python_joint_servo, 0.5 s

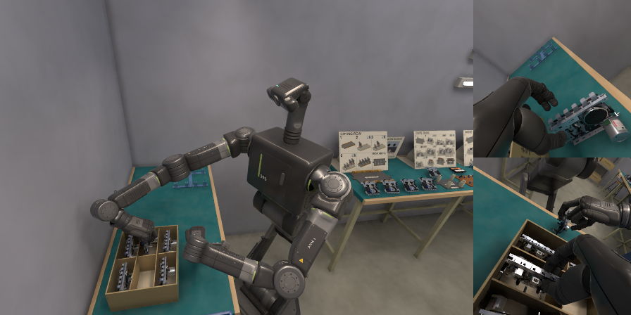R joints 74 18 -69 34 92 -115 -127, 508 -232 917, -7 -11 -99, -84 54 0, 9, tips 15 34 124, 24 57 126, 6 58 125, -10 43 56, -22 42 51. L joints 47 9 -60 81 91 -78 -68, 339 -106 879, -15 -22 -97, 53 81 -26, 42, tips 15 -19 124, 23 -75 125, 6 -76 125, -10 -40 66, -22 -39 59. Torso joints 345. Base. Camera 711 455 1686, -60 -63 -50, -75 66 8
right.servo_j([1.291, 0.316, -1.203, 0.587, 1.609, -2.008, -2.211])
right.gripper.move(0.009)
right.move_thumb(0.015, 0.034, 0.124)
right.move_index(0.024, 0.057, 0.126)
right.move_middle(0.006, 0.058, 0.125)
right.move_ring(-0.010, 0.043, 0.056)
right.move_little(-0.022, 0.042, 0.051)
left.servo_j([0.816, 0.155, -1.048, 1.418, 1.594, -1.360, -1.189])
left.gripper.move(0.042)
left.move_thumb(0.015, -0.019, 0.124)
left.move_index(0.023, -0.075, 0.125)
left.move_middle(0.006, -0.076, 0.125)
left.move_ring(-0.010, -0.040, 0.066)
left.move_little(-0.022, -0.039, 0.059)
torso.move(0.345)
base.move(0.000, 0.000, 0.000)

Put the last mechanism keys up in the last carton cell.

right.servo_j([1.255, 0.244, -1.221, 0.425, 1.558, -1.945, -2.317])
right.gripper.move(0.000)
right.move_thumb(0.017, 0.057, 0.115)
right.move_index(0.021, 0.044, 0.121)
right.move_middle(0.005, 0.047, 0.120)
right.move_little(-0.021, 0.041, 0.051)
left.servo_j([0.796, 0.162, -1.062, 1.424, 1.573, -1.345, -1.198])
left.gripper.move(0.025)
left.move_thumb(0.015, -0.028, 0.124)
left.move_index(0.023, -0.067, 0.125)
left.move_middle(0.006, -0.067, 0.125)
left.move_ring(-0.010, -0.040, 0.065)
left.move_little(-0.021, -0.039, 0.059)
